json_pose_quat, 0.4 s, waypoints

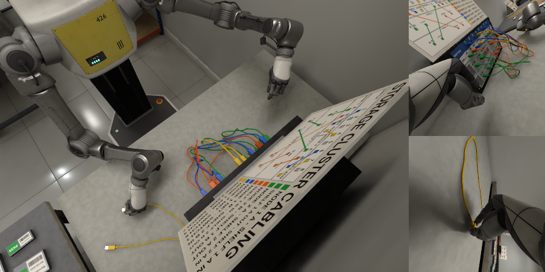R 581 -304 25, -24 -67 -70, 94 -34 0, 0, tips 17 39 134, 17 62 137, 7 47 74, -11 43 66. L 621 420 192, 13 -21 -97, -66 71 -25, 14, tips 15 -29 134, 17 -71 136, 7 -47 80, -11 -43 71. Base. Camera 828 -102 941, -29 24 -93, 65 76 -1
{"right": {"position": [0.581, -0.304, 0.025], "rotation": [0.222, 0.757, 0.528, -0.315], "gripper": 0.000, "thumb": [0.017, 0.039, 0.134], "index": [0.017, 0.062, 0.137], "middle": [0.007, 0.047, 0.074], "ring": [-0.011, 0.043, 0.066]}, "left": {"position": [0.621, 0.420, 0.192], "rotation": [0.023, -0.361, 0.924, -0.124], "gripper": 0.014, "thumb": [0.015, -0.029, 0.134], "index": [0.017, -0.071, 0.136], "middle": [0.007, -0.047, 0.080], "ring": [-0.011, -0.043, 0.071]}, "base": [0.000, 0.000, 0.000]}

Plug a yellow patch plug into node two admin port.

{"right": {"position": [0.581, -0.303, 0.036], "rotation": [0.221, 0.757, 0.528, -0.315], "thumb": [0.018, 0.051, 0.130], "index": [0.019, 0.045, 0.131], "middle": [0.007, 0.047, 0.070], "ring": [-0.011, 0.045, 0.061]}, "left": {"position": [0.621, 0.420, 0.191], "gripper": 0.013, "thumb": [0.015, -0.030, 0.134], "index": [0.016, -0.071, 0.136], "middle": [0.006, -0.047, 0.080], "ring": [-0.011, -0.044, 0.071]}}
